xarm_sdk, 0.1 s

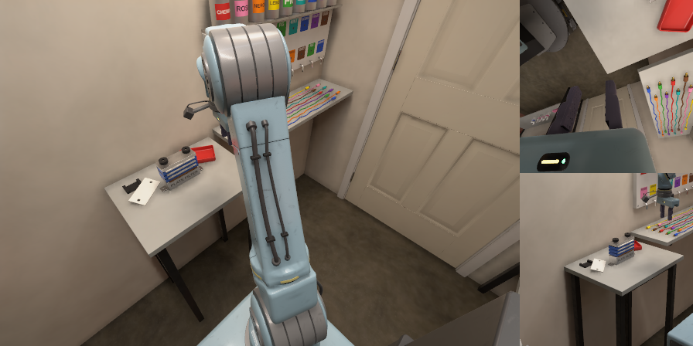R 506 -216 222, 0 0 -100, 97 -25 0, 38. Base. Camera -1 127 635, 52 -50 -69, -70 -72 0
arm.set_servo_cartesian([505.9, -215.6, 221.6, 180.0, -0.2, 75.7])
arm.set_gripper_position(449)
base.move(0.0, 0.0, 0.0)

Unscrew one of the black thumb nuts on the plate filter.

arm.set_servo_cartesian([533.2, -201.7, 215.6, 180.0, -0.2, 52.2])
base.move(-0.2, 0.0, 0.0)
